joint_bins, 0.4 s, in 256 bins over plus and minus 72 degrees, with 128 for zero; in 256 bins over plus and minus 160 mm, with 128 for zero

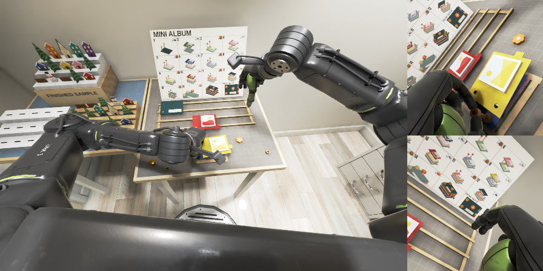R joints 80 37 -69 111 55 -89 58, 509 -106 195, -1 -1 -100, 99 16 -1, 74, tips 15 2 124, 24 92 125, 7 92 125, -10 40 66, -21 39 59. L joints 61 33 -86 137 27 -96 82, 347 47 58, 0 0 -100, -97 23 0, 3, tips 17 -34 106, 18 -58 108, 6 -45 62, -10 -42 56, -22 -42 51. Torso joints 391. Base. Head 5 57. Camera 93 6 546, 55 5 -84, 9 -100 0

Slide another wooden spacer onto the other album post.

128 128 128 128 128 128 128 197 128 128 128 128 128 128 128 128 128 128 128 128 128 128 128 125 129 123 125 122 133 129 1 128 128 128 128 128 128 128 128 128 128 128 128 128 128 128 129 128 128 128 128 128
